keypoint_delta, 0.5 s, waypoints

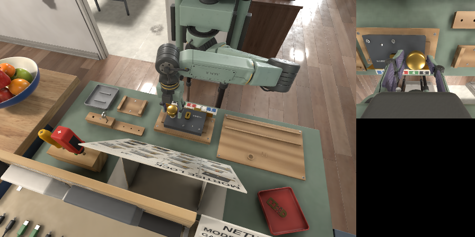R -36 596 425, 0 100 0, -96 0 28, 54. Base. Camera 687, -2 84 54, 100 2 0

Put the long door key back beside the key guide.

R481455500477499506523499493 B500499500
